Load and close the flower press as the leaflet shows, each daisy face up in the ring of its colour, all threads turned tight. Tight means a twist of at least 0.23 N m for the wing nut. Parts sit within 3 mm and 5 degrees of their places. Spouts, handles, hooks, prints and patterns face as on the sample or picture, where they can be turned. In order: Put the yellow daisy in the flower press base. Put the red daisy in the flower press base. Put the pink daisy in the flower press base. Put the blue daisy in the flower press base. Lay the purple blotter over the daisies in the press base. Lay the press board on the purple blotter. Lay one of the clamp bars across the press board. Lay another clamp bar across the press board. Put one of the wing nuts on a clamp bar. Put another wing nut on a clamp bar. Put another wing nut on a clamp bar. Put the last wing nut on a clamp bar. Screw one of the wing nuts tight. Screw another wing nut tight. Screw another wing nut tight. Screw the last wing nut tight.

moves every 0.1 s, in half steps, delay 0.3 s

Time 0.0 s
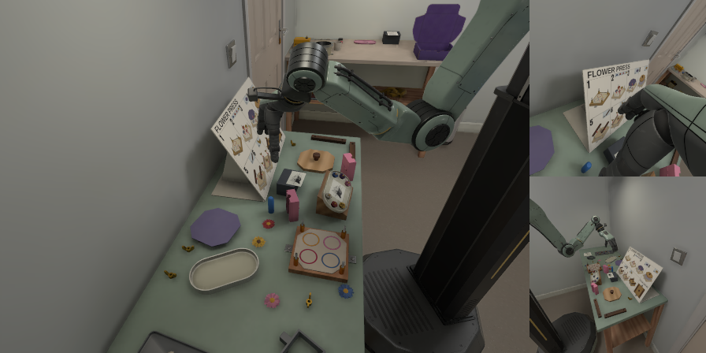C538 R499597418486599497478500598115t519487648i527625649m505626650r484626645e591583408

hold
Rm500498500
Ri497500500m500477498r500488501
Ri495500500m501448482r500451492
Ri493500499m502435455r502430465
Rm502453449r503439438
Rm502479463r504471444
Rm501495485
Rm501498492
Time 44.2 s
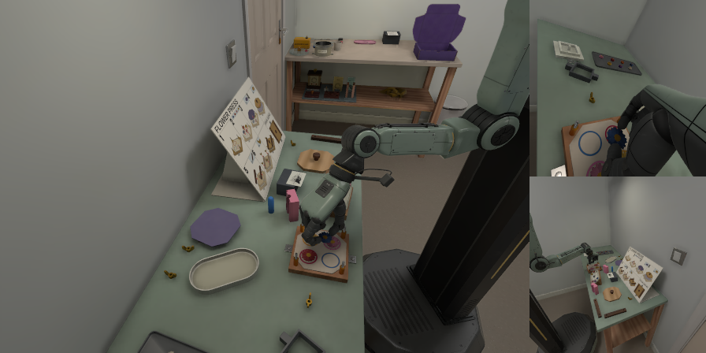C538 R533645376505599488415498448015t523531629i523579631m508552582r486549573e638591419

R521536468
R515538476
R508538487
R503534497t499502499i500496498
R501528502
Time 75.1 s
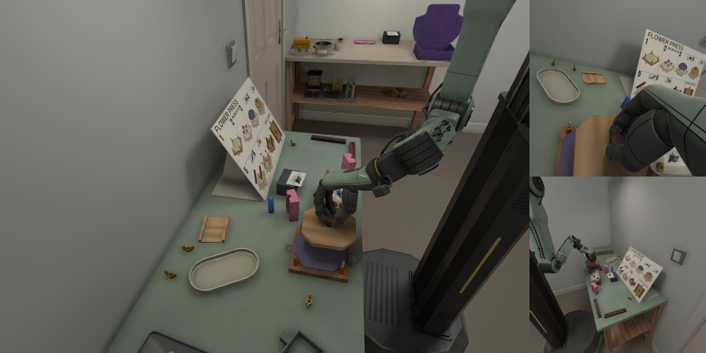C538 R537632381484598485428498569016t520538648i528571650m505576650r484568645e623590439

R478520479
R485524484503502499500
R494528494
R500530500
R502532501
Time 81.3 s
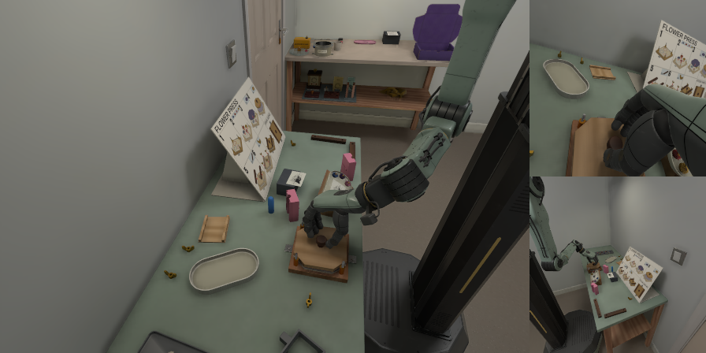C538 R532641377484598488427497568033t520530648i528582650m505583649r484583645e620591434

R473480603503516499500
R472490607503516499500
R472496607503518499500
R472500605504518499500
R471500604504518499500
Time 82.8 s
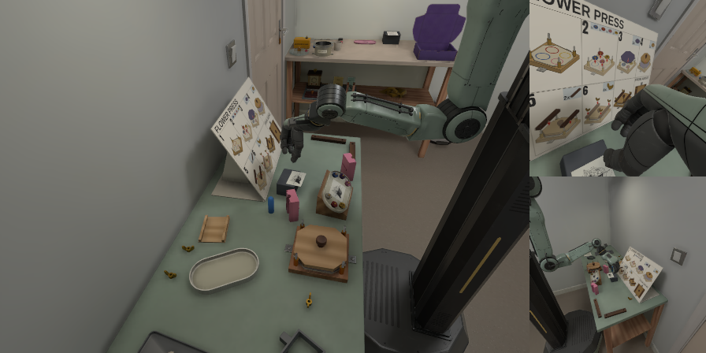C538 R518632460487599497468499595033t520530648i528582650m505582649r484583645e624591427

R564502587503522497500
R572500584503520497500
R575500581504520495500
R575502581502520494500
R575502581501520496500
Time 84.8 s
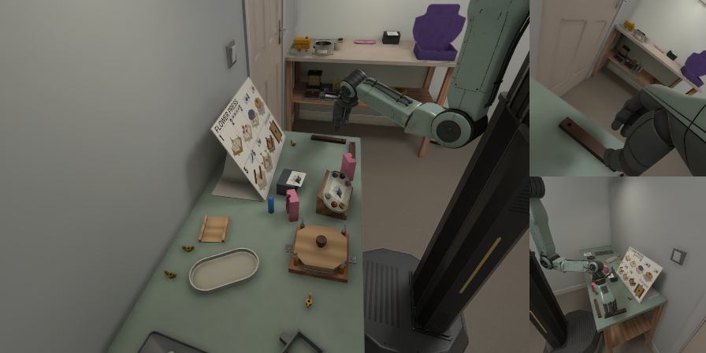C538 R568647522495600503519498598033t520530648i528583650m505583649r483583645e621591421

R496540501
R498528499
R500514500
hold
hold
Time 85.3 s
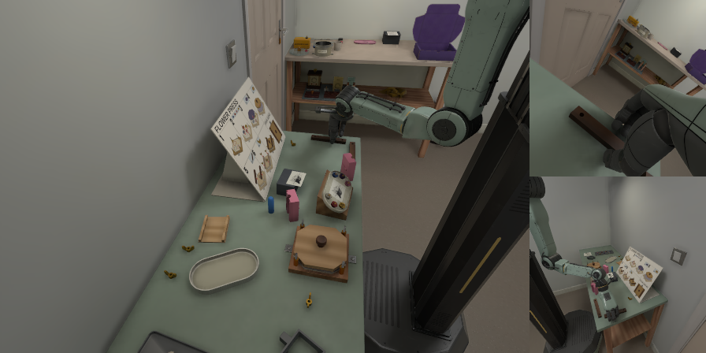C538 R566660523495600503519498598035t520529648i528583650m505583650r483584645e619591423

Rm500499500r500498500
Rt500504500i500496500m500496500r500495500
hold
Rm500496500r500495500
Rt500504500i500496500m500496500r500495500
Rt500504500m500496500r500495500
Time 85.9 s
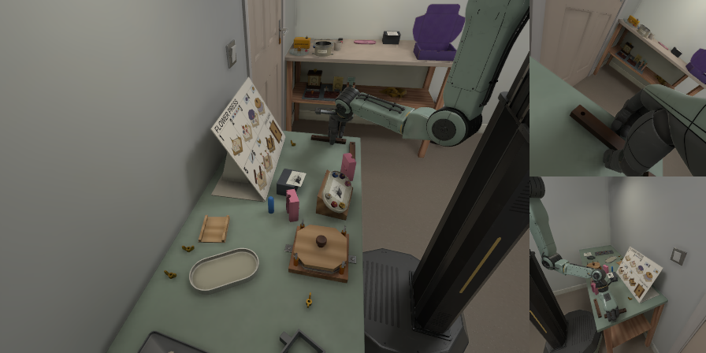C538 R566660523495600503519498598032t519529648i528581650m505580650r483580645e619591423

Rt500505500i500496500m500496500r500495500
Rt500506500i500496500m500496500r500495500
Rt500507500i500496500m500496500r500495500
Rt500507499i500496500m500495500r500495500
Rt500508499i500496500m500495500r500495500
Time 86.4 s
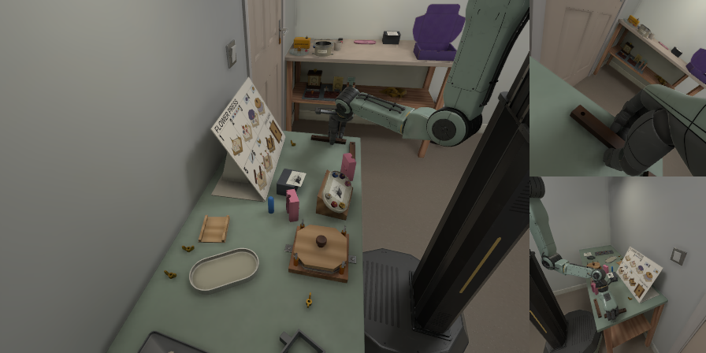C538 R566660523495600502519499598025t519531649i528575650m505575650r483572645e619591423

Rt500504499i499500500m500495500r500495500
Ri499499500m501500500r500498500
Rt501513497i499495498m501499499
Rt502523494i500489497m501497498
Rt503529491i500486495m500494497
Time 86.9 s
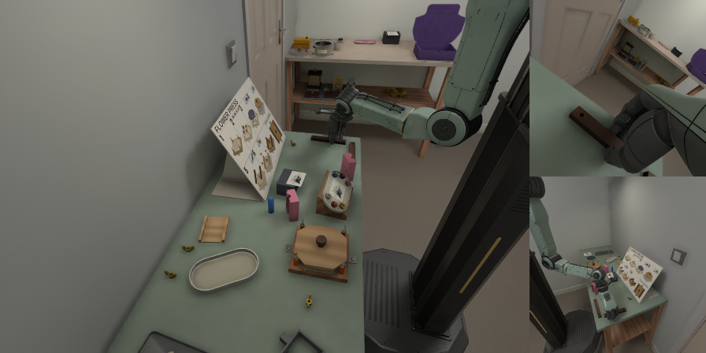C538 R566660523495600503519498598019t519532649i527573650m505569650r483566646e619591423

Rr501498499
Rt502527491i499485495m500492497r501495498
hold
hold
R501482498
R501456498
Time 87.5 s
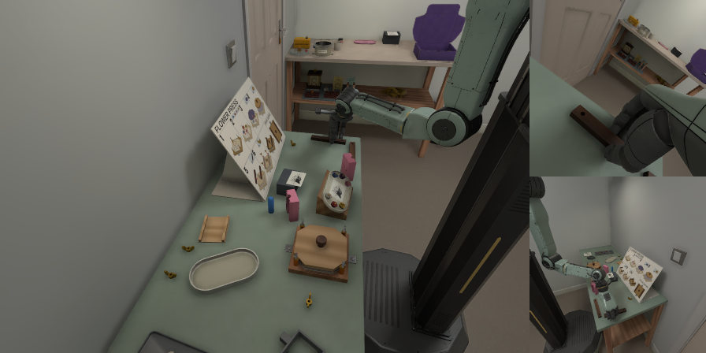C538 R566660523495600503519498598016t520535649i527572650m505569649r484566646e619591423

R499430502500496500500
R498414499500492500500
R491408490500480500500
R480412478500468500500
R466428464498464499500
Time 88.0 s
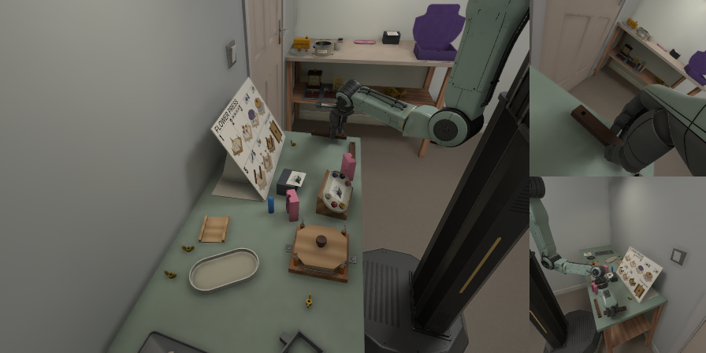C538 R566649523495600503517498599016t520535649i526572650m505569650r484565645e620591422

R456446450498462499500
R449462441500460500500
R445476440500460500500t500527491i500484494r500497499
R445488440497462501500
R445494442497462501500
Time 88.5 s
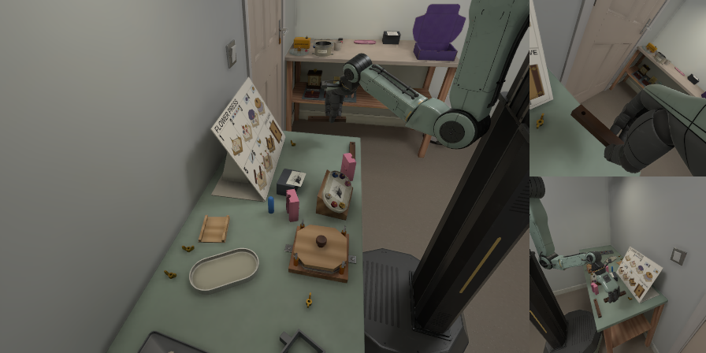C538 R558629514495600501487498599016t520536649i526572650m505569650r484565645e624590418

R445498442499460502500
R445500442499460502500
R448502445497460501500
R448502445497460501500
R448502445499460502500
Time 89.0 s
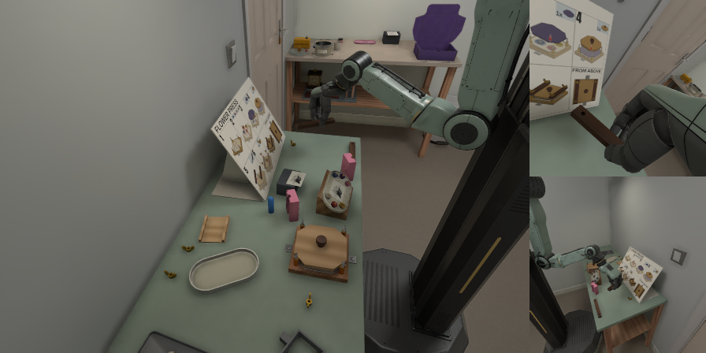C538 R543626498495600500452498588016t520535649i527572650m505569650r483565646e627590418

R449500447499462502500
R449500447497462501500
R450502445497460501500
R453502442498460499500
R455502441498460499500
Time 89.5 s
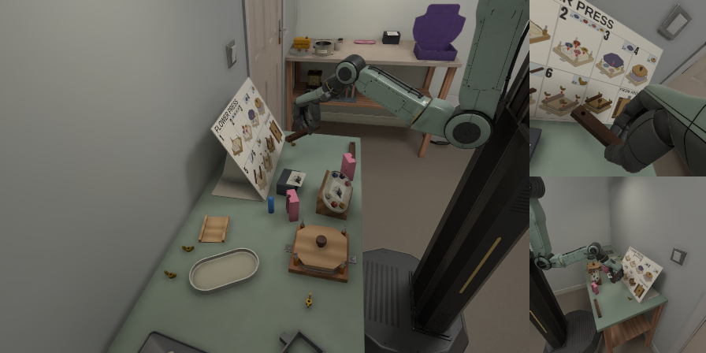C538 R529626483496600498423498564016t520535649i527572650m505569650r483565646e626590421

R460500441497462501500
R466502436497462501500
R471502434499460502500t499527491
R475500434499460502500
R482500432497462501500
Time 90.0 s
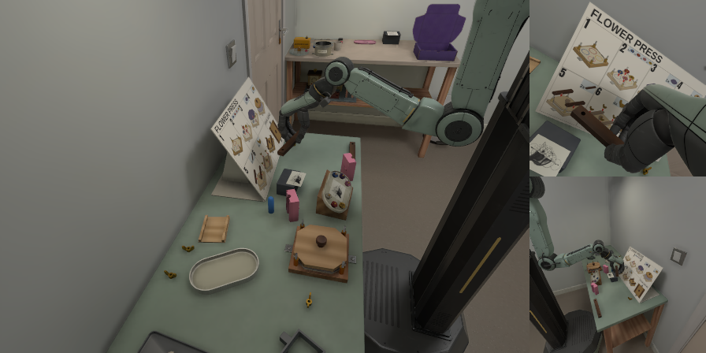C538 R517626467497600496405499532016t520535649i527572650m505569650r483565646e622591424

R487502429498462499500
R494502430498460499500
R499502427497460501500
R505500427497462501500
R511500429498462499500
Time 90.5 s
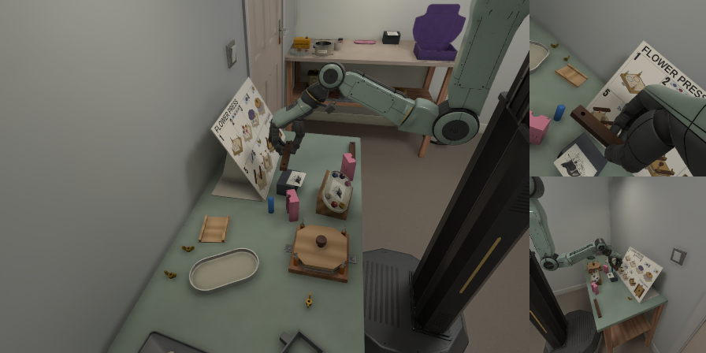C538 R512626448499600496400499495016t520535649i527572650m505569650r483566646e620591426

R515502429498460499500
R518502428498462499500
R522502427498462499500
R524502428498460499500
R525502426498460499500
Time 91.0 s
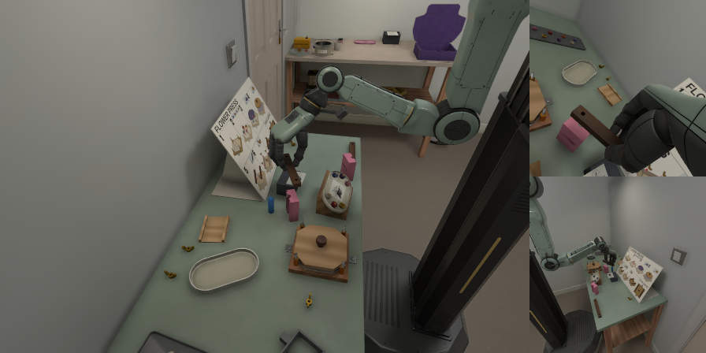C538 R515626428500600495409498459016t520535649i527572650m505569650r483566646e621591427

R525502424498462499500
R524504422499462497500
R523508419499460497500
R521510418498460499500
R518514415496462499500
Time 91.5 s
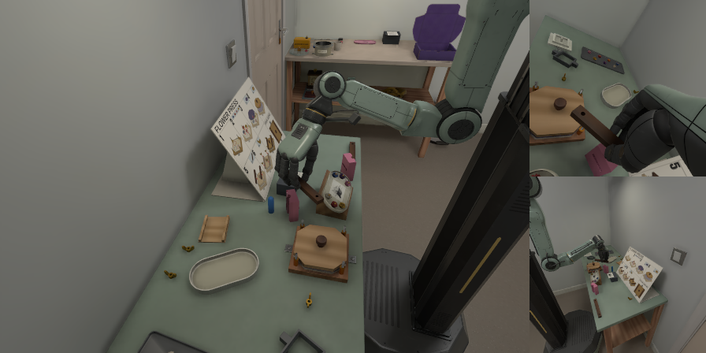C538 R522626408502600496429498429016t520535649i527572650m505569650r483566646e621591428

R516520410496462499500
R512526409498462499500
R504538408498462499500
R494550411498462499500
R489548426498468499500
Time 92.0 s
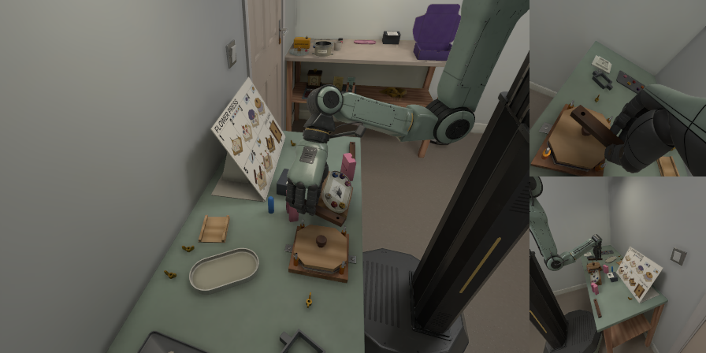C538 R527630385504600497460499408016t520535649i527572650m505569650r483566646e614591428

R489540443498476499500
R495522468498488499500
R497508490
Rt498526492
hold
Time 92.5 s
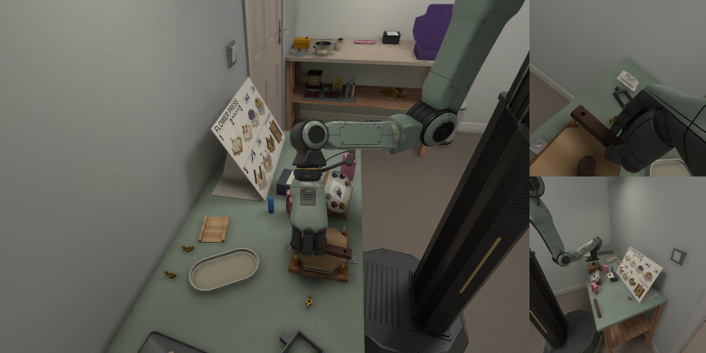C538 R525641365505600498488499401016t520535649i527572650m505569650r483566646e602590424

R500500500
R499504497500496500500
R499508496500492500500
R501512496500494500500
R501518498
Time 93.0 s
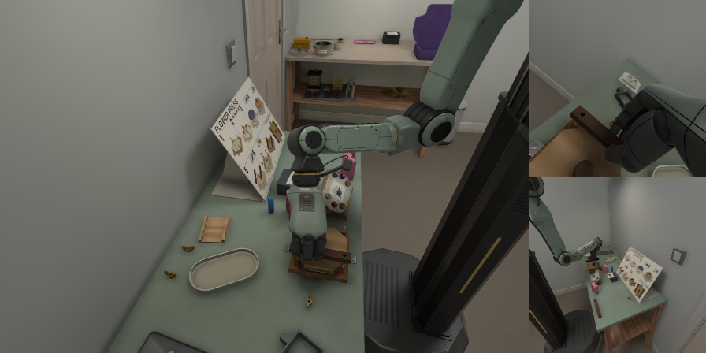C538 R525642365505600498489498401016t519535649i527572650m505569650r483566646e602590424

R500520500
R500520500
R500518500
R500516500
R500510500
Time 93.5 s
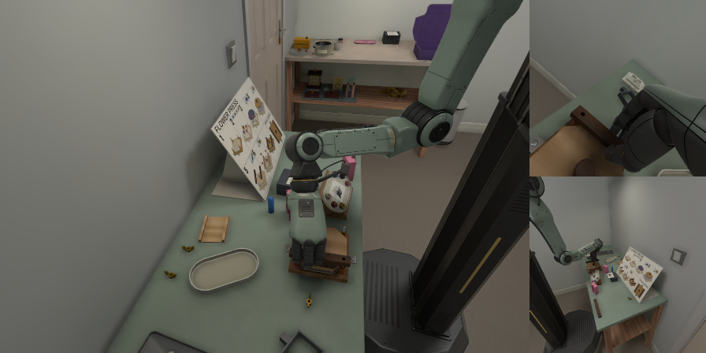C538 R525646364505600498492498400016t519535649i527572650m505569650r483566646e601590423

hold
hold
Rt499520494i500489496m500495498r501497499
Rt500507498i500496499m500498499r500499500
Rt500499500i500501500m500501500r500501500
hold
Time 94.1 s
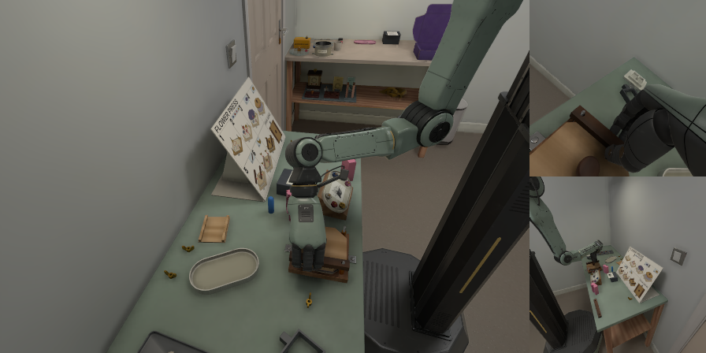C538 R525649364505600498492498400017t519535649i527572650m505569650r484566646e601590423

Ri500501500m500501500r500501500
Rt499500500i500501500m500501500r500501500
Rt500498500i500503500m500503500r500503500
Rt500495500i500507500m500509500r500508500
Rt500495499i500507500m500510500r500510499
Rt500499499r500510499
Rr500508500
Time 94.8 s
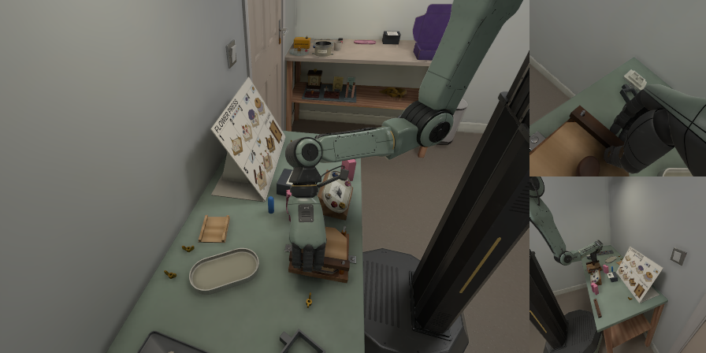C538 R525649364505600498492498400023t519532649i527575650m505572650r483569646e601590423

Rt500502500
Rt500502500
hold
hold
R500476500
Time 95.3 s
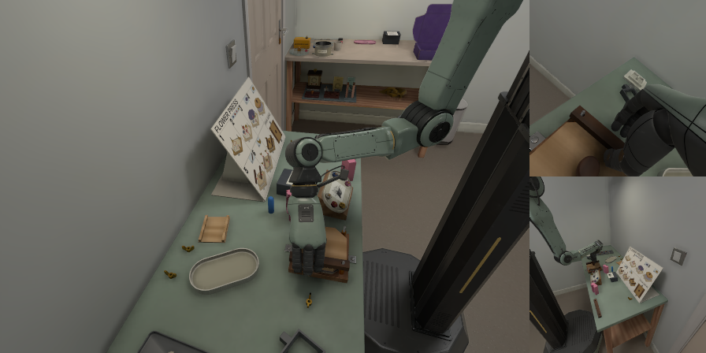C538 R525649364505600498492498400032t519530649i527581650m505582650r483582646e601590423

R500452506
R500436528500506500500
R504436555500512500500
R506452583500518500500
R507472603501524498500
R506484611501528498500
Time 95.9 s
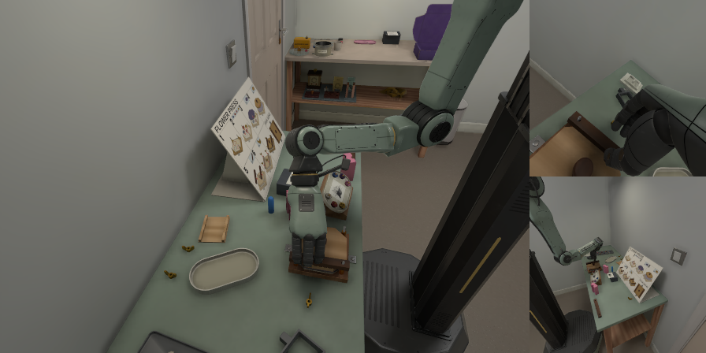C538 R525638368505600498489498401031t519531649i527581650m505582650r483582646e604590425

R505492610501530498500
R506500611503532499500
R508502613503532499500
R510502614503532499500
R512502613503534499500
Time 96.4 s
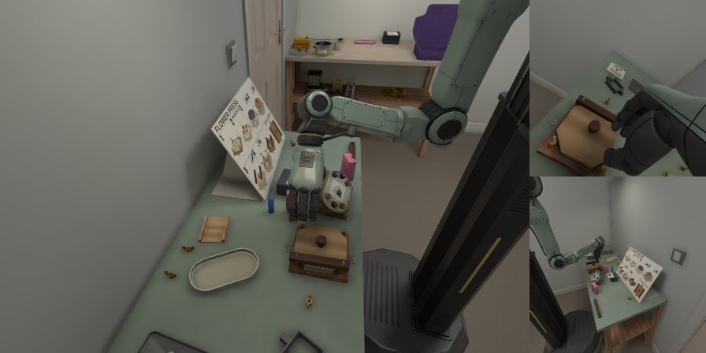C538 R527632396504600495465497406031t519531649i527582650m505582650r483582646e616591428

R517502611503536499500
R524502609504536499500
R533502608504536499500
R538502605503536499500
R547502600503534499500
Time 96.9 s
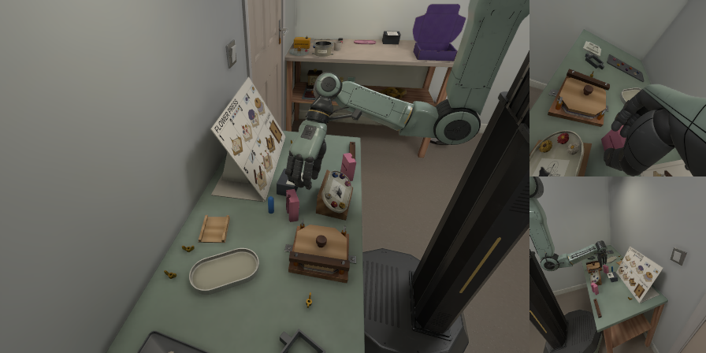C538 R530632426503600494437497422031t519531649i527582650m505582650r483582646e623591425

R552502596503534499500
R560502588503534499500
R564502583503534497500
R566502577503532497500
R570502572503530497500
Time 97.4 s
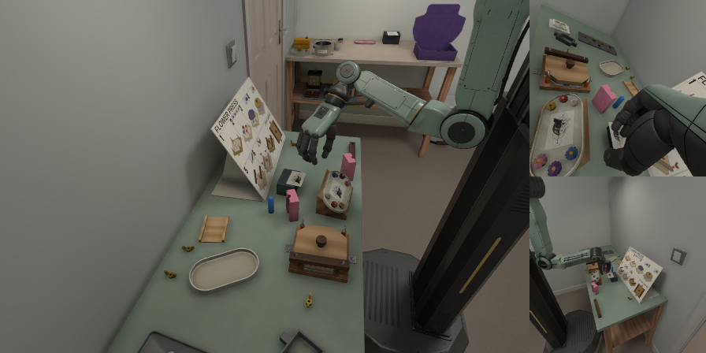C538 R542632454500600493415497447031t519531649i527582650m505582650r483582646e625590417

R570504570503530499500
R570506570501530498500
R571510573501530496500
R571516579501530496500
R570524583501528496500
